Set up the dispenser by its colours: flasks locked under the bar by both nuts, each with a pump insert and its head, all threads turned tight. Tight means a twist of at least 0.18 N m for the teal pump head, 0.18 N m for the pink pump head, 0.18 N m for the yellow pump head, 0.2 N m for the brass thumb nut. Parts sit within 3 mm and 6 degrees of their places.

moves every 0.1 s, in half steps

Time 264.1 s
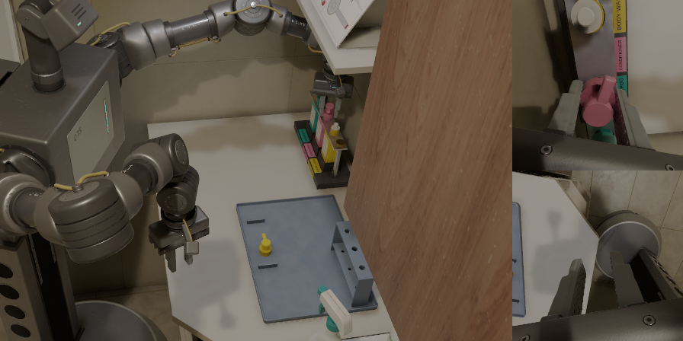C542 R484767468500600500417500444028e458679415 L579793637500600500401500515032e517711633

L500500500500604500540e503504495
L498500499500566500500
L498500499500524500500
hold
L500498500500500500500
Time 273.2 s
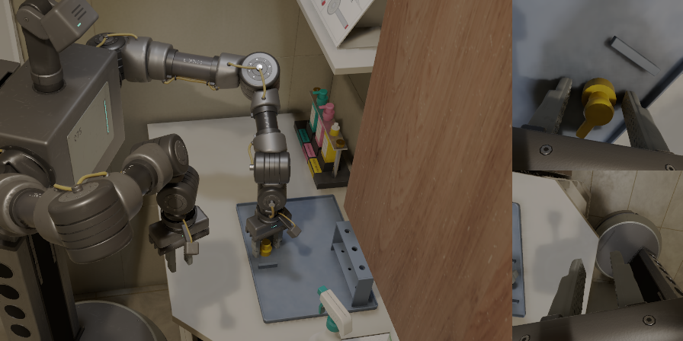C542 R484768468500600500417500444028e458680415 L534832536500600500415500447054e524728586

hold
hold
L500500500500500500460
L500500500500500500460
L499500502500500500460
L499500502500500500460
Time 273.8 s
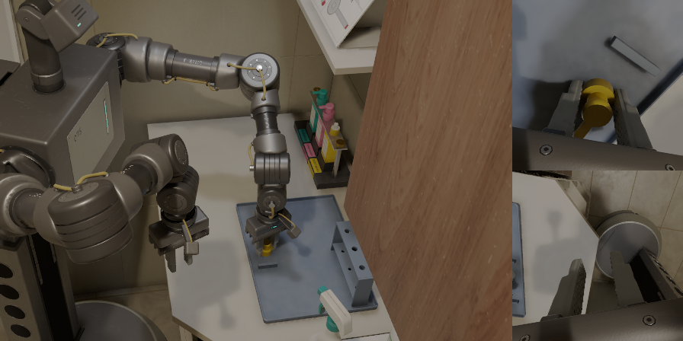C542 R484768468500600500417500444028e458680415 L534832536500600500415500447033e524729586

L500500500500500500467
hold
hold
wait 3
L511480509500492500500
L525460520500482500500
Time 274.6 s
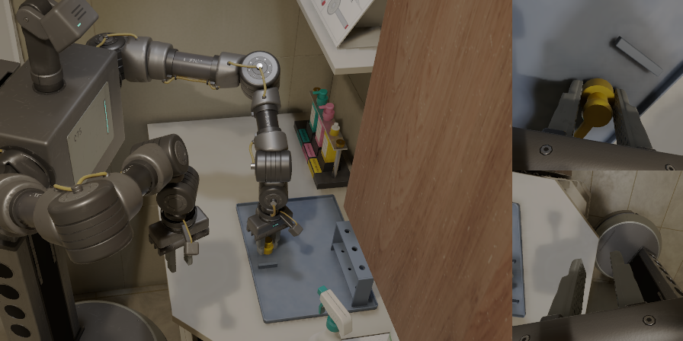C542 R484768468500600500417500444028e458680415 L535830536500600500416500446032e524728587

L548446541500468500500e504464540
L567442560500456500500e502462546
L574442571500448500500e501464552
L574442575500446500500
L571440579500444500500
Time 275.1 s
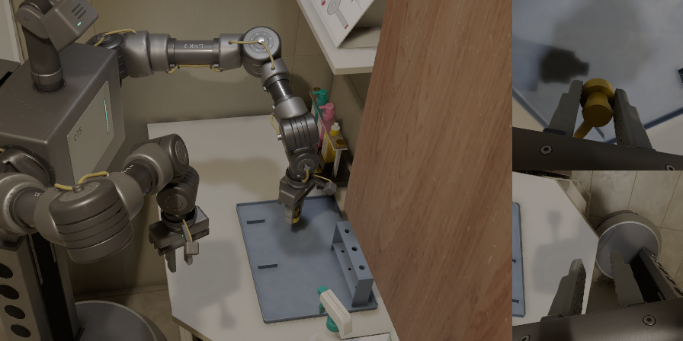C542 R484768468500600500417500444028e458679415 L554814554500600500448500414032e524719599

L568438581500444500500
L563440585500444500500
L557442587500444500500
L554444592501444498500e493472535
L550446594503444499500
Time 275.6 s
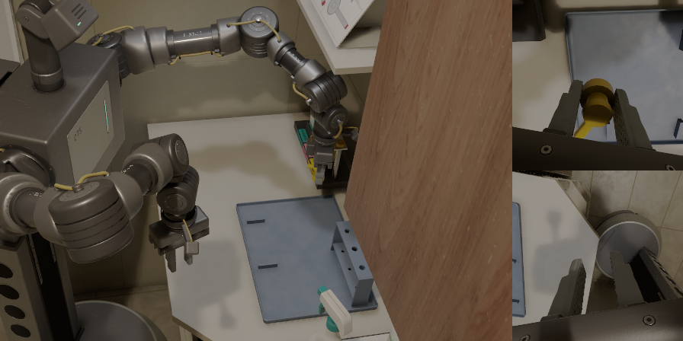C542 R484768468500600500417500444028e458679415 L570798577500600500498500400032e523712612

L547444596500442500500
L542446600500442500500
L536452602501442498500e494482522
L531458606503442499500e492476514
L529466607500444500500
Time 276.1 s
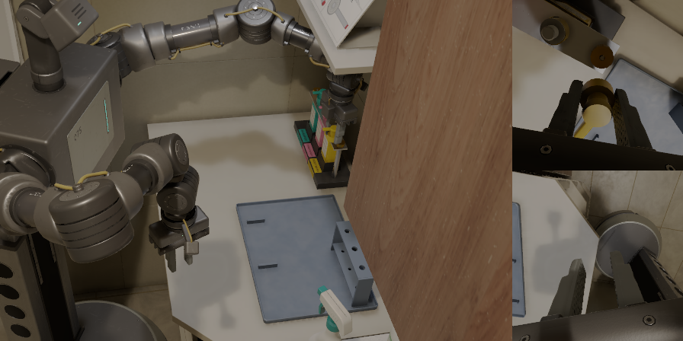C542 R484768468500600500417500444028e458679415 L579786602500600500546500411032e521707619

L525476602500448500500
L515494579501460498500
L508508549503474499500
L503510523502488501500
L501504505
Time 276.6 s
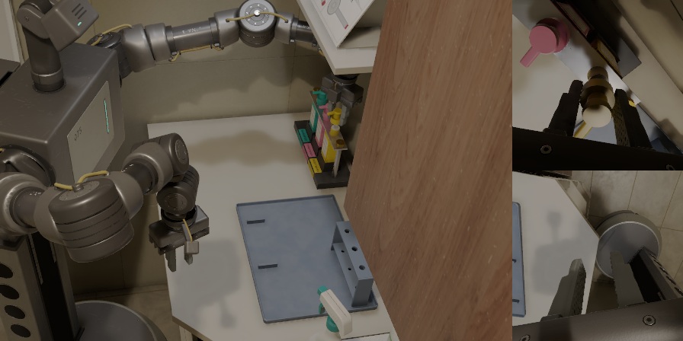C542 R484767468500600500417500444028e458679415 L583785620500600500572500430032e521710619

hold
hold
L501516498
L503530499
L502526501
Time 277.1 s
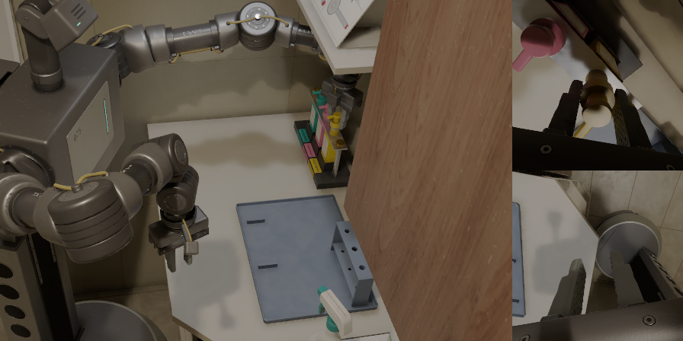C542 R484767468500600500417500444028e458679415 L583789619500600500571500430032e522712619

hold
hold
hold
hold
L500504500
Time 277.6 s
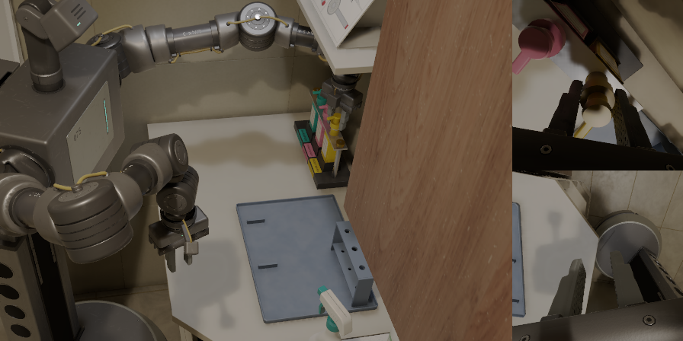C542 R484767468500600500417500444028e458679415 L583789619500600500571500430032e522713619

L500508500
L498514499
L498516499
L500512500
hold
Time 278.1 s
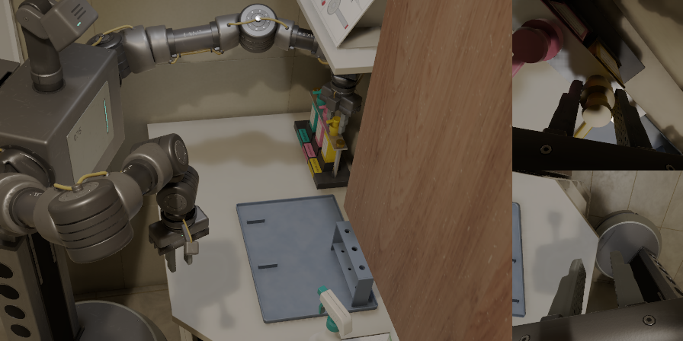C542 R484767468500600500417500444028e458679415 L583792619500600500571500430032e522714620

hold
hold
L500502500498542499500
L500502500498586499500e493478515
L500502500500604500500
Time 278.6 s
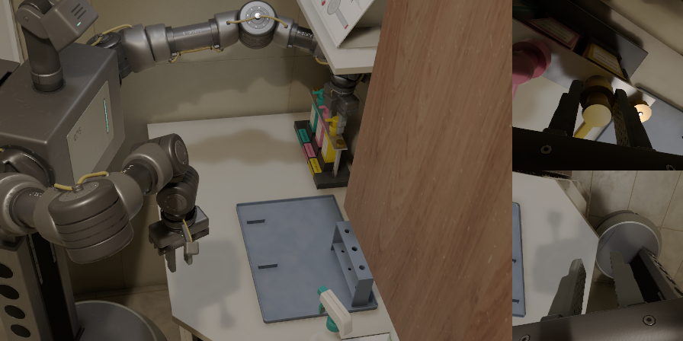C542 R484767468500600500417500444028e458679415 L583792619500600500538500408032e521712621

L500502500500606500500
L500502500500606500500e498494503
L500502500500606500500
L500502500500604500500e500502500
L498502499500604500500
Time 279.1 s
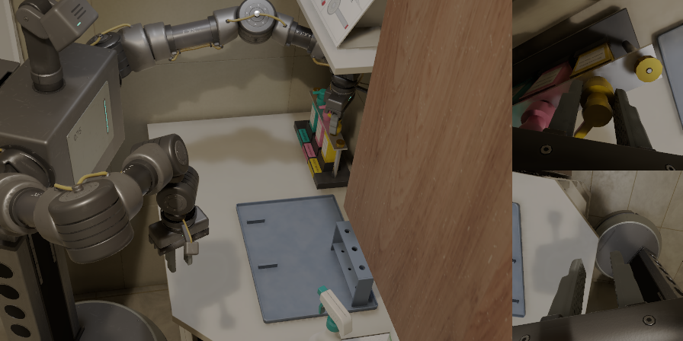C542 R484768468500600500417500444028e458679415 L583792619500600500446500416032e521710622

L498502499500604500500e501500498
L500502500500606500500e502508501
L499502502500604500500
L499502502500604500500e501502498
L499502502500604500500
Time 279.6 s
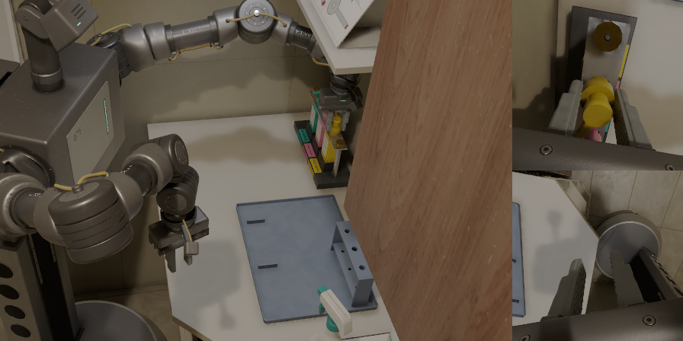C542 R484768468500600500417500444028e458679415 L583792619500600500400500497032e521710622

L500502500500606500500e501502498
L500502500500606500500
L500502500500598500540e502504497
L499500502500562500540
L499500502500524500540
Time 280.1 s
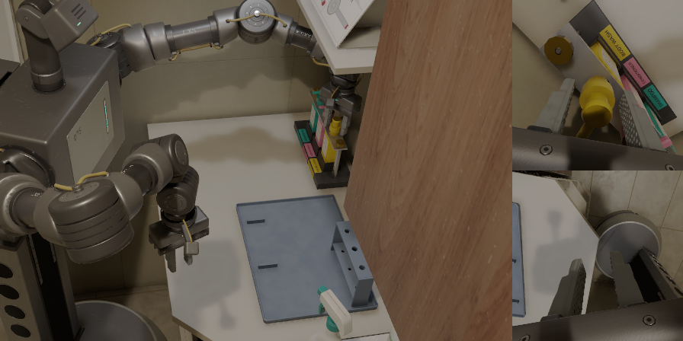C542 R484768468500600500417500444028e458679415 L583792619500600500425500566048e521710622

hold
hold
hold
L501498498500492500500
L501492498500454500500
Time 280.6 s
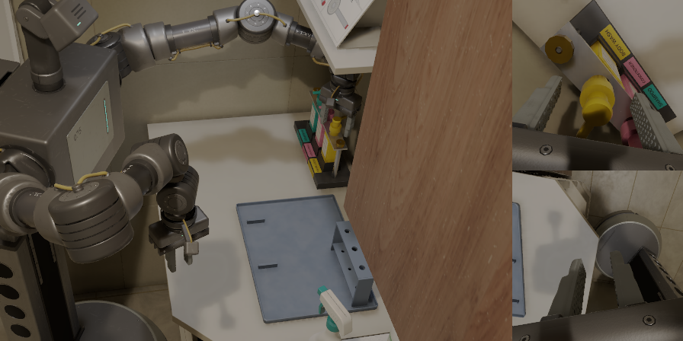C542 R484767468500600500417500444028e458679415 L583792619500600500422500563073e520710622

L500488500500414500500
L499490502500394500500
L499496502500390500500e504512493
L500500500500392500500e502504492
L501498498500390500500e501500494
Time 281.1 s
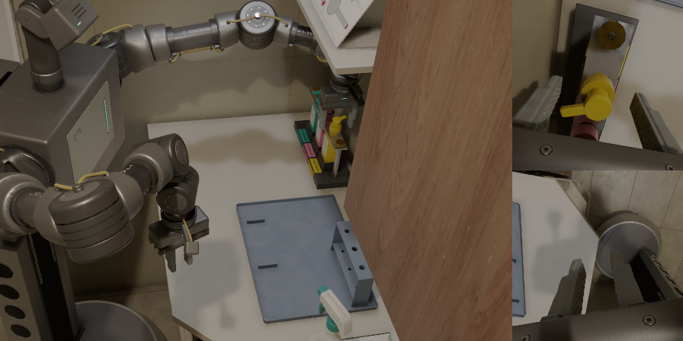C542 R484768468500600500417500444028e458679415 L583790619500600500404500471073e521712621

L498498499500388500500e500500500
L498500499500390500500e500498500
L500500500500390500500e499498502
L500498500500390500500e500502500
L500500500500388500500e500502500
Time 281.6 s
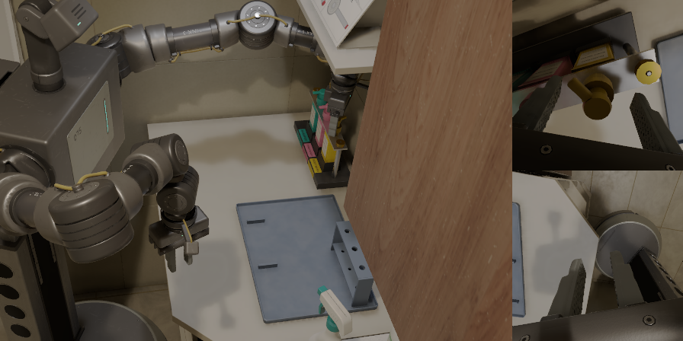C542 R484768468500600500417500444028e458679415 L583790619500600500475500403073e521712621

L500502500500390500500e500502500
L500502500500390500500e500500500
L500504500498390499500
L500508500498390499500
L499512502500396500460
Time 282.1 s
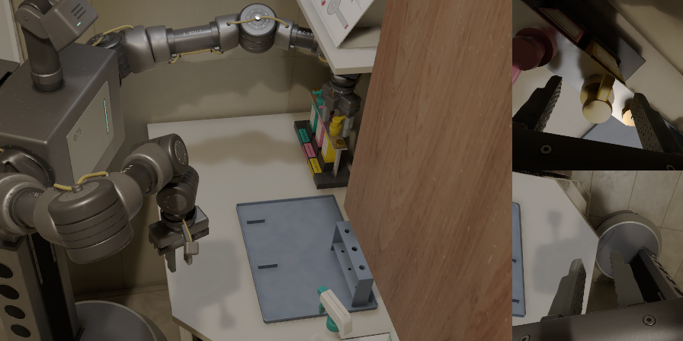C542 R484767468500600500417500444028e458679415 L583791619501600500562499421073e522715621

L500508500499436502460
L498502499500478500460
L498498499500496500460
L497498501500500500460
L500500500500502500467
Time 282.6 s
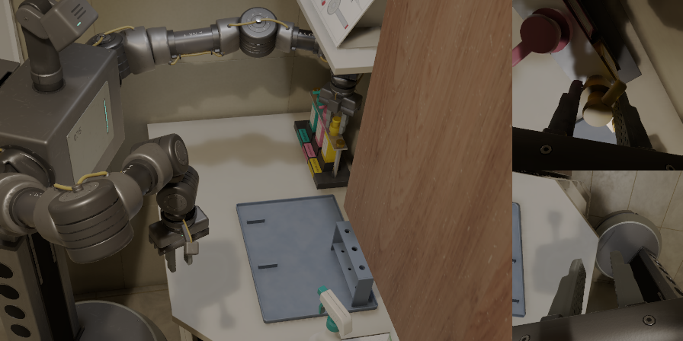C542 R484767468500600500417500444028e458679415 L583792619500600500582500442032e522717620

hold
hold
L500500500500544500500
L500500500500590500500e496480507
L500500500500610500500
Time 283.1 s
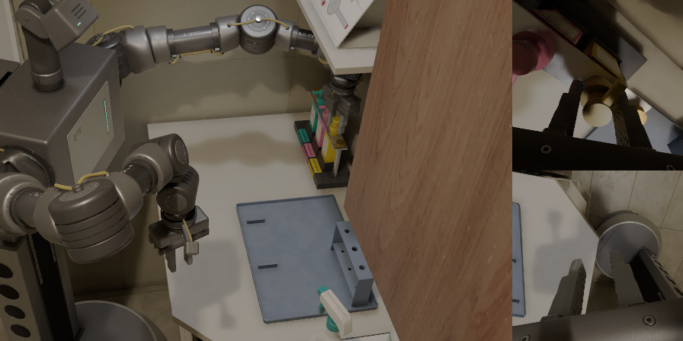C542 R484767468500600500417500444028e458679415 L583792619500600500551500414032e522715620

L500500500500610500500
L500500500501610498500
L500500500501608498500
L500500500500608500500
L500500500500610500500e498492499
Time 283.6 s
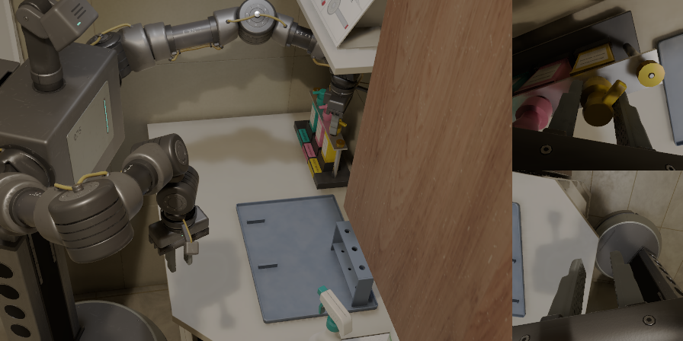C542 R484768468500600500417500444028e458679415 L583793619500600499463499407032e521710622

L500498500500610500500e500500500
L500498500500610500500e500502500
L500500500500610500500e499500502
L500500500501608498500e500498500
L500498500501610498500e500502504
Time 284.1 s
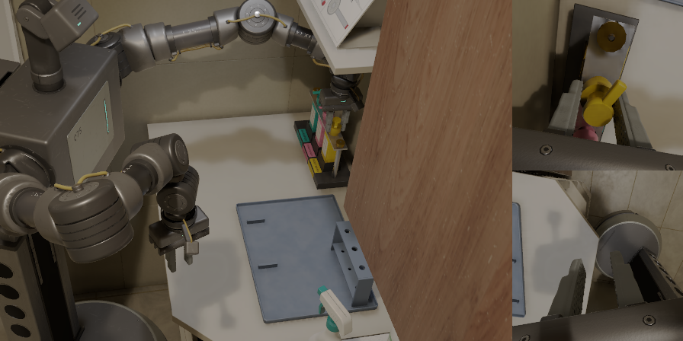C542 R484767468500600500417500444028e458679415 L583793619500600500400500492032e521710622

L500500500500612500500
L500500500500610500500e500498500
L500498500500604500540e499500502
L500500500500564500540
L500500500500524500537
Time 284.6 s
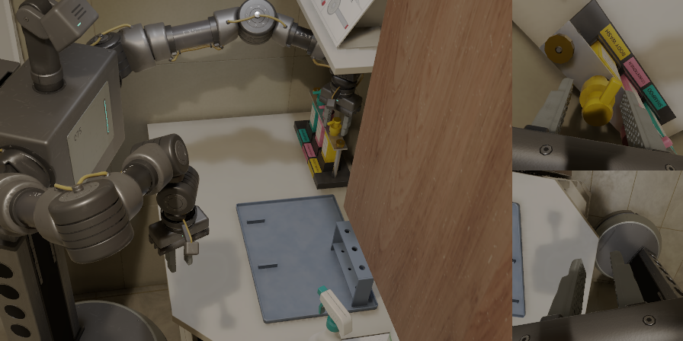C542 R484768468500600500417500444028e458679415 L583793619500600500425500566058e521710621

hold
hold
hold
L500498500500492500500
L500488500500456500500
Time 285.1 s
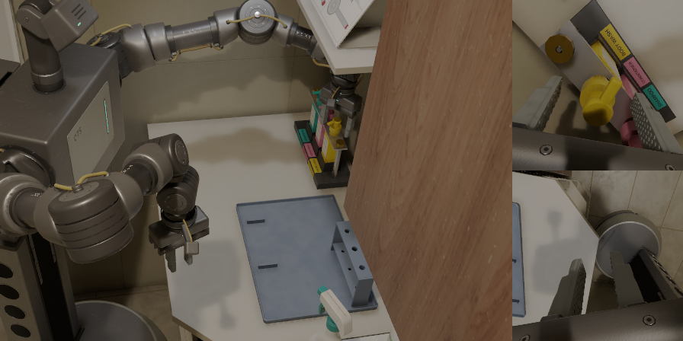C542 R484767468500600500417500444028e458679415 L583793619500600500424500565074e521710621

L498480499500418500500
L498484499500398500500
L498494499500394500500e502510501
L500500500500394500500e501502498
L500500500500396500500e500500500
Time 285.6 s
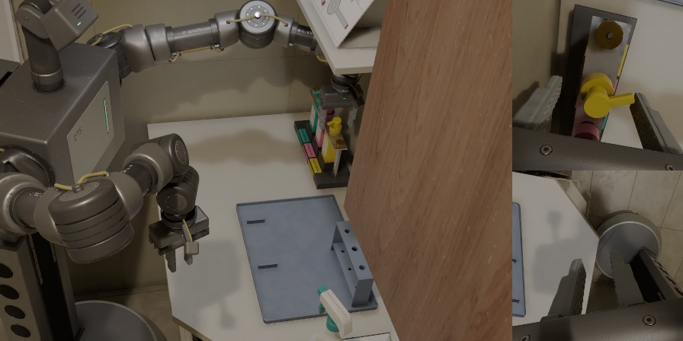C542 R484767468500600500417500444028e458679415 L583790619500600500403500474074e521712621

L500500500500396500500e500502500
L500500500500396500500e500502500
L500500500500394500500e500500500
L500500500500396500500e500498500
L500500500500394500500e500500500
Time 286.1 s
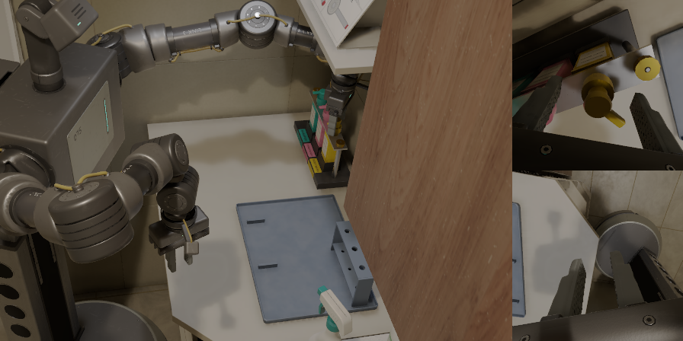C542 R484767468500600500417500444028e458679415 L583790619500600500467500406074e521712621

L500500500500396500500e500500500
L500498500500396500500e500500500
L500500500500394500483e500502500
L498510499500394500500
L498518499500402500460
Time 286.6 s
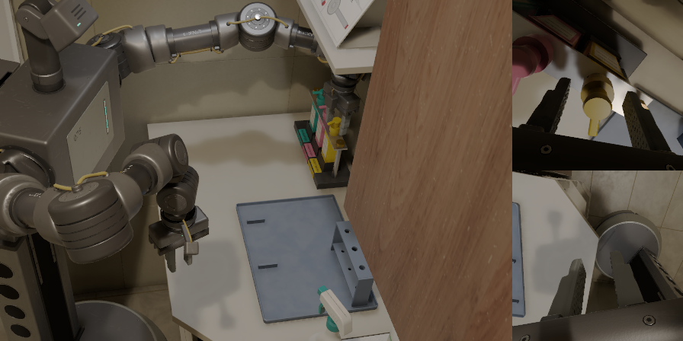C542 R484768468500600500417500444028e458679416 L583791619500600500559500419050e522713620

L499514502500438500460
L499506502500478500460
L500502500500498500490
L500502500500502500490
L500502500500500500490
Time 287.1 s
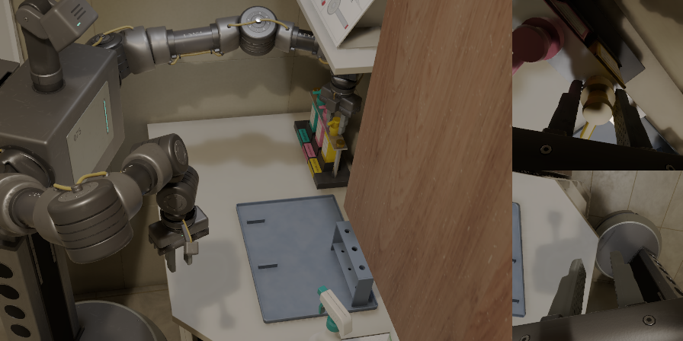C542 R484767468500600500417500444028e458679415 L583792619500600500573500431033e522716620

hold
hold
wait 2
L500502500500544500500
L500502500500588500500
L500502500500606500500e495476509
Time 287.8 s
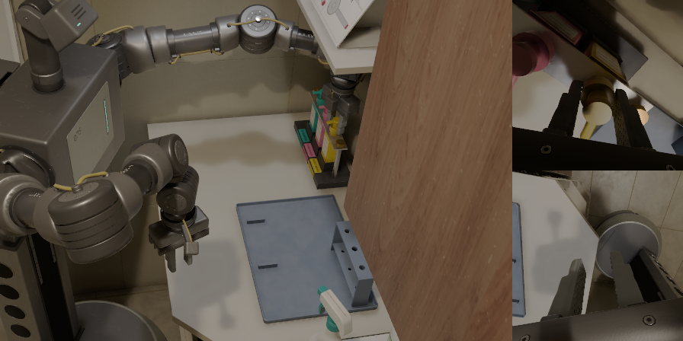C542 R484768468500600500417500444028e458679415 L583792619500600500557500418033e522715620

L500502500500606500500
L500502500500606500500
L500502500499606502500
L500502500499604502500e499500502
L500502500500604500500
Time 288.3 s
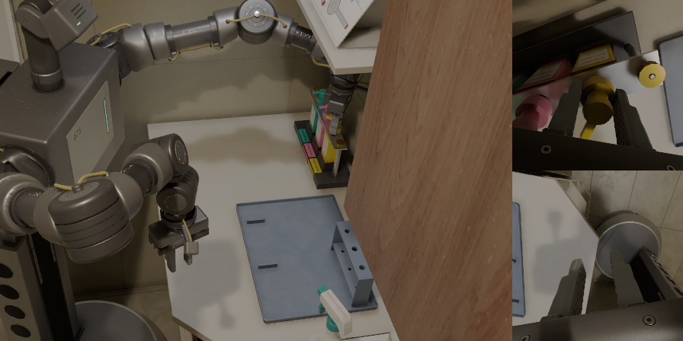C542 R484768468500600500417500444028e458679415 L583793619500600500464500407033e521710622

L500502500500606500500e501502498
L500502500500606500500
L500502500499606502500e501504498
L500502500499606502500e502506497
L498502499500604500500e502502497
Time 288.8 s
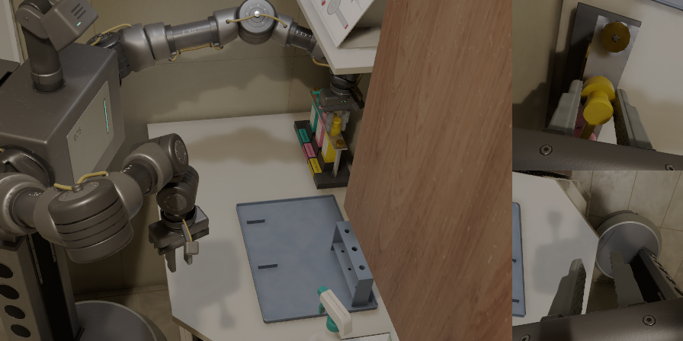C542 R484767468500600500417500444028e458679415 L583793620500600500403500477033e521710622

L498502499500606500500e501502498
L498502499500606500500e502504497
L498502499500598500540
L498502499499562502500e501502498
hold
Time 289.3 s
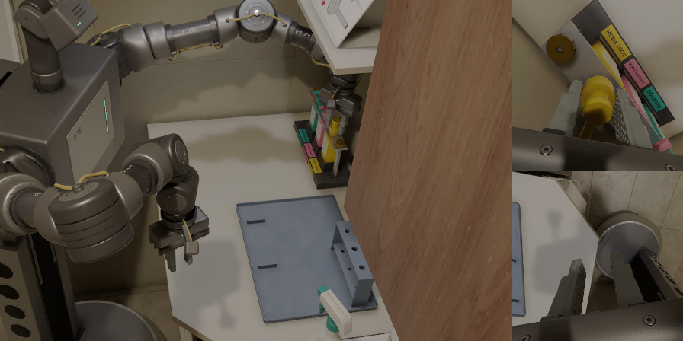C542 R484767468500600500417500444028e458679415 L583793619500600500424500565034e521710622

L500502500
hold
hold
L498496499501492498500
L500488500501458498500
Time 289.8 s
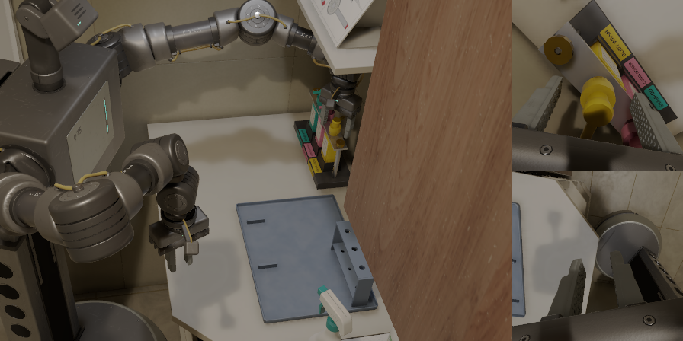C542 R484768468500600500417500444028e458679415 L583793619500600500425500566073e521711622

L500480500500418500500
L500486500499398502500
L500496500500394500500e503512495
L500500500500396500500e500502500
L498498499500396500500e499498502
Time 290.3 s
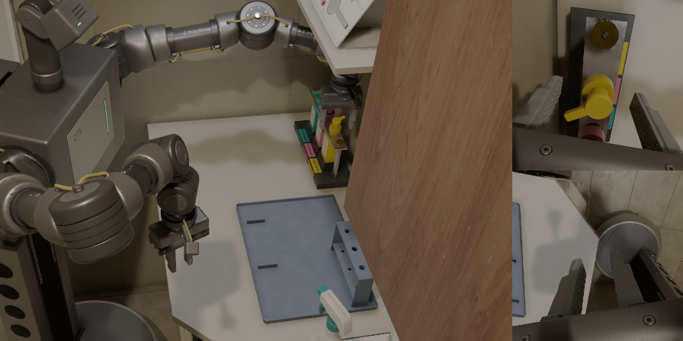C542 R484768468500600500417500444028e458679416 L583790619500600500401500483073e521712621

L498498499500396500500e499496502
L497500501500394500500e500500500
L500500500500394500500e501502498
L500500500500396500500e501502498
L500500500500396500500e500498500
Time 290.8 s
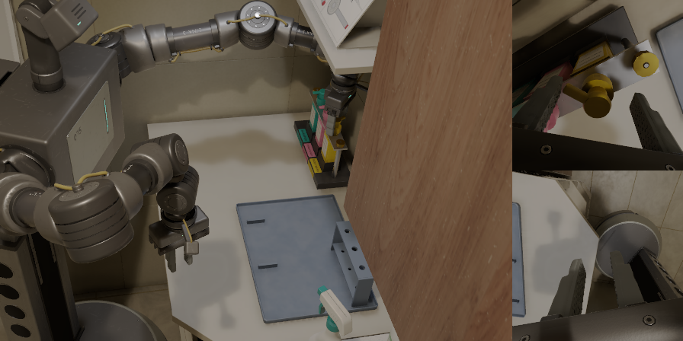C542 R484767468500600500417500444028e458679415 L583790619500600500457500410073e521712621

L499500502500394500500e500500500
L500498500498394499500e499498502
L500500500498396499483
L500510500500394500500e503516499
L500520500500402500460e504522498
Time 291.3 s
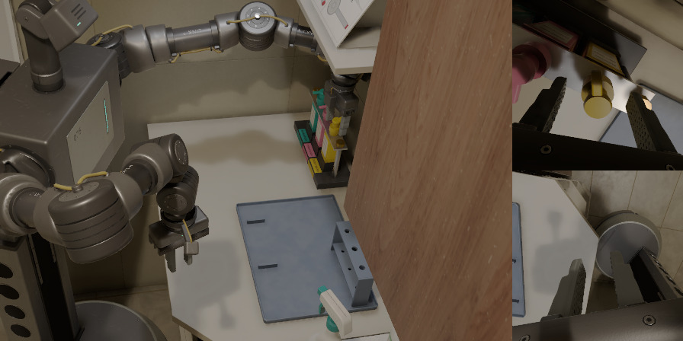C542 R484768468500600500417500444028e458679415 L583790619501600500542500409064e522714621

L500516500500438500460
L500506500500478500460
L500500500500496500490
L498500499500500500490
L498500499500500500490
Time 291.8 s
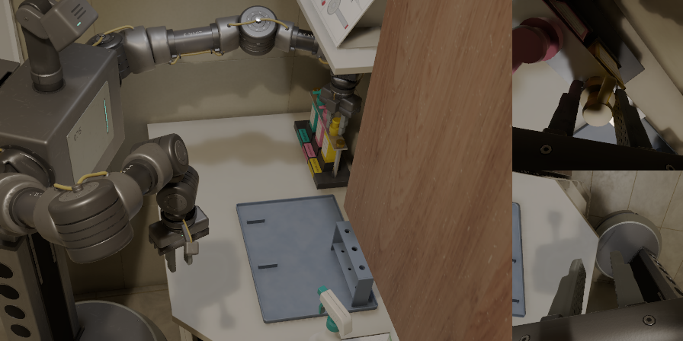C542 R484767468500600500417500444028e458679415 L583793619500600500573500431033e522716621

hold
hold
hold
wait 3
L497500501
hold
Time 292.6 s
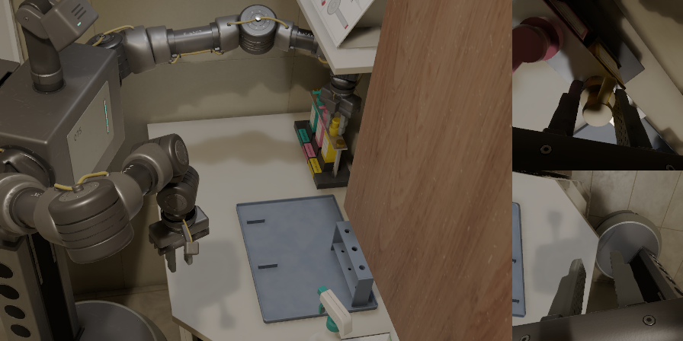C542 R484768468500600500417500444028e458679415 L583793619501600500573499431033e522716621

hold
hold
L498500499499544502500
L498502499502586501500
L498502499502604501500
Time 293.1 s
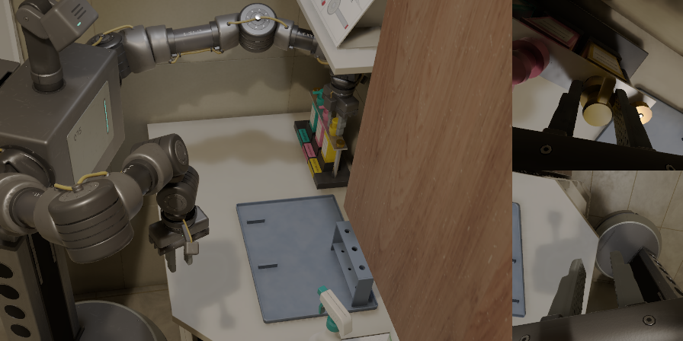C542 R484767468500600500417500444028e458679415 L583793619501600500540500408033e522715621

L499502502500604500500
L499502502500606500500e495476504
L499502502500606500500
L499502502502604501500e499492497
L499502502502604501500
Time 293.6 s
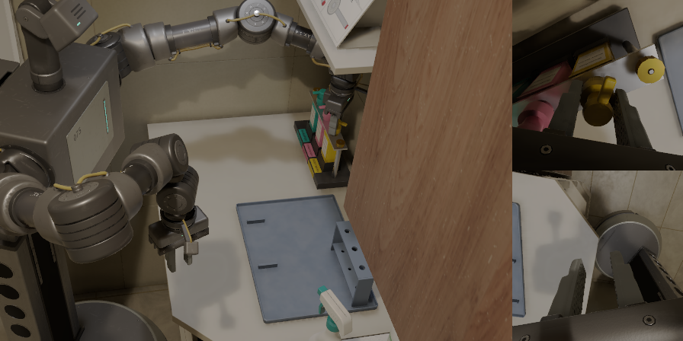C542 R484767468500600500417500444028e458679415 L583793619500600500455500411033e520710623

L500502500500606500500e501504498
L500502500500606500500
L500502500500606500500e501502498
L500502500500604500500e501506503
L500502500500604500500
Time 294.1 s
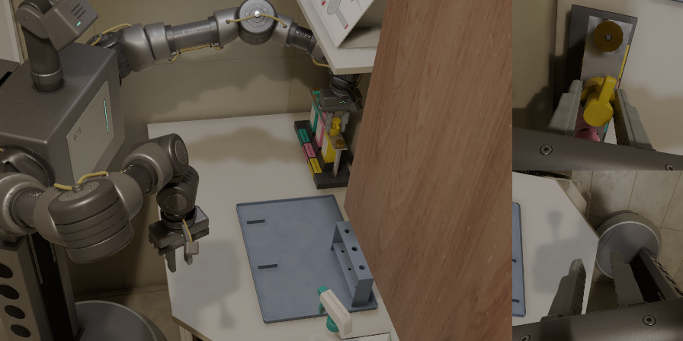C542 R484767468500600500417500444028e458679415 L583793619500600500400500496033e521711622

L500502500500606500500e500502500
L500502500500606500500e500506504
L500502500500598500540
L500502500500562500500
L500502500500524500500
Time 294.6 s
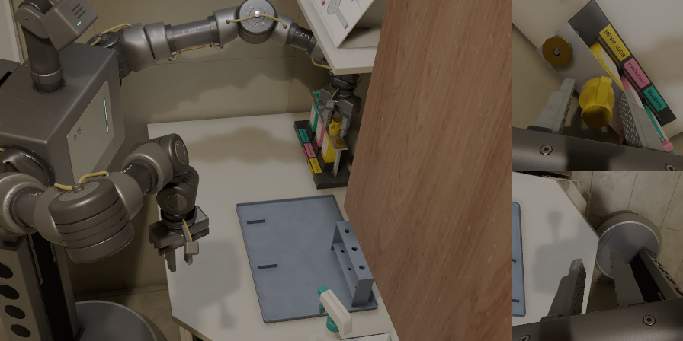C542 R484768468500600500417500444028e458679415 L583794619500600500424500565048e521710622

L500498500
hold
hold
L500498500500492500500
L500490500500456500500
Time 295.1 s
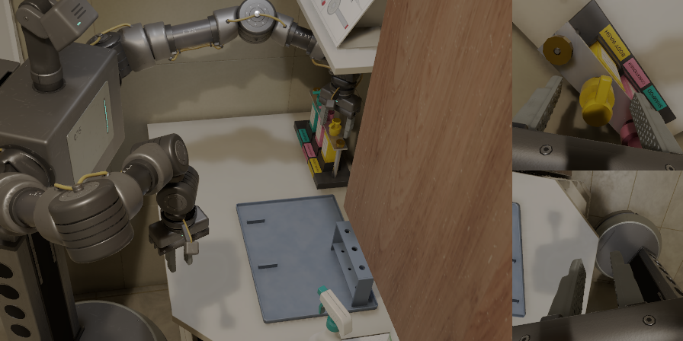C542 R484767468500600500417500444028e458679415 L583793619500600500422500562073e521710622

L500482500500418500500
L500484500500398500500
L498494499500396500500
L498500499500396500500e501510503
L500500500500396500500e500502500
